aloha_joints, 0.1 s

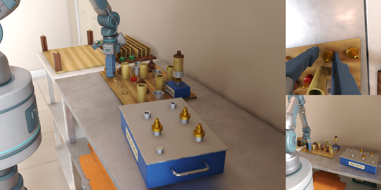R joints -42 48 101 0 31 51, 451 374 32, 1 1 -100, 17 98 1, 41. Torso joints 209. Base. Camera 456 -1042 572, 9 90 -43, 99 -10 -1
[-0.726, 0.830, 1.756, 0.004, 0.543, 0.898, 0.46, 0.209, 0.000, 0.000, 0.000]

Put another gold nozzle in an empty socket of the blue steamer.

[-0.727, 0.832, 1.753, 0.004, 0.545, 0.899, 0.01, 0.209, 0.000, 0.000, 0.000]
